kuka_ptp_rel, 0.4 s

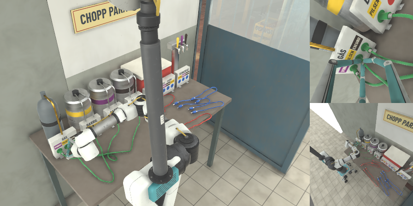R joints 92 19 -97 105 -152 82 97, 683 48 859, 83 1 -56, -56 4 -83, 9, tips 0 -7 195, 9 9 198, -8 10 198. Torso joints 268. Base. Camera -385 424 1973, 56 -56 -61, -70 -71 1

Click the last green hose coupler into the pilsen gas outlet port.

PTP_REL {A1 -0.47, A2 -0.03, A3 -0.13, A4 2.28, A5 -0.39, A6 2.11, A7 1.29}
GRIP(6.0)
